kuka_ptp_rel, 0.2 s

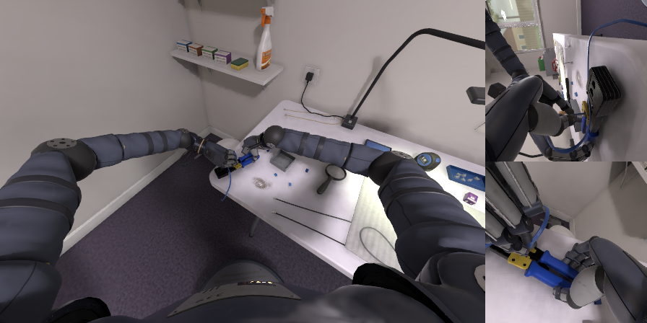R joints 63 35 -80 93 46 -54 39, 591 -90 761, 0 0 -100, 89 45 0, 38, tips 16 22 124, 21 76 125, 4 76 127, -12 78 122, -28 87 110. L joints 80 24 -114 66 -6 58 6, 547 -19 795, 31 -77 -56, 89 45 -13, 0, tips 15 -40 124, 18 -52 125, 7 -45 62, -10 -43 56, -22 -42 51. Torso joints 616. Base. Head -6 52. Camera 126 -7 1320, 62 -6 -78, -10 -100 0

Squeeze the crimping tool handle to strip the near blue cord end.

R: PTP_REL {A1 0.00, A2 -0.03, A3 -0.01, A4 -0.06, A5 0.02, A6 0.01, A7 -0.02}
R: GRIP(23.6)
R: SET_thumb({thumb_x -1.2, thumb_y 0.9, thumb_z -0.5})
R: SET_index({index_x -0.3, index_y 1.9, index_z 1.4})
R: SET_ring({ring_x -0.1, ring_y -1.0, ring_z -0.7})
L: PTP_REL {A1 0.19, A2 0.18, A3 0.01, A4 0.37, A5 -0.03, A6 -0.12, A7 0.15}
